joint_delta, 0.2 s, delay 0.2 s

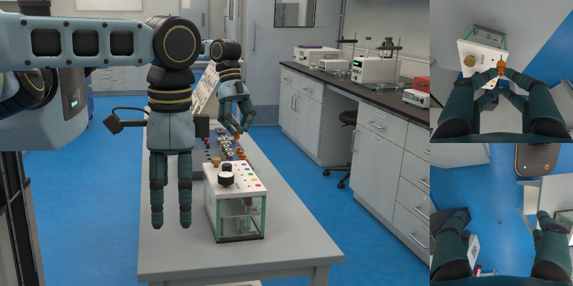R joints 22 109 -15 124 -71 88 117, 350 -383 279, 0 0 -100, 0 100 0, 112, tips 19 -66 131, 19 66 131, -19 66 131, -19 -66 131. L joints 90 51 -89 102 98 -69 -108, 513 128 228, 15 -37 -92, 93 38 0, 7, tips 18 11 131, 19 -12 131, -19 -7 129, -19 7 129. Torso joints 730. Base. Camera 375 -918 540, 6 95 -32, 100 -7 0

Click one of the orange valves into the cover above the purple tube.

R502501499500501499500500 L473433496488480523502493t500497498i500506498m500501499r500499500 B500500500
